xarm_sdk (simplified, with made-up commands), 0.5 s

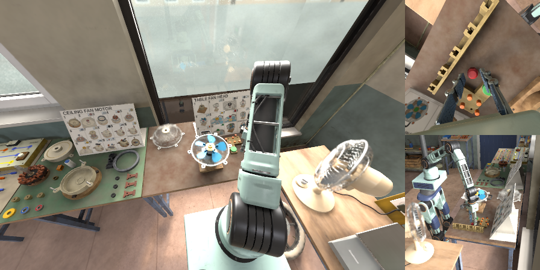R 483 -251 43, -1 0 -100, -79 61 0, 44. Base. Camera -3 121 789, 65 -12 -75, -18 -98 0
arm.set_servo_cartesian([483.1, -251.0, 43.1, 179.9, -0.3, -127.7])
arm.set_gripper_position(272)
base.move(0.0, 0.0, 0.0)

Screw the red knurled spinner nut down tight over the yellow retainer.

arm.set_servo_cartesian([482.2, -250.6, 27.8, 179.9, -0.4, -127.2])
base.move(-0.2, 0.3, 0.0)
